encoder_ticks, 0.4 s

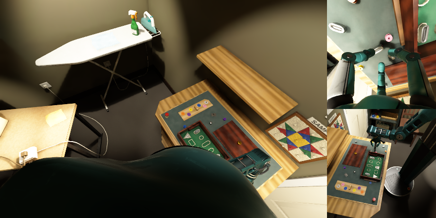R joints 44 21 64 -28 -107 -52, 327 -298 74, 9 -1 -100, 99 8 9, 37, tips 0 -27 152, 23 13 152, -23 13 152. Torso joints 838. Base. Camera 90 29 917, 47 22 -86, 43 -90 0
2552,2288,2779,1735,829,1461,37,0,-27,152,23,13,152,-23,13,152,838,0,0,2048

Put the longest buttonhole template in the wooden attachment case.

2555,2339,2620,1744,897,1501,37,0,-26,152,23,13,152,-23,14,152,838,0,0,2048
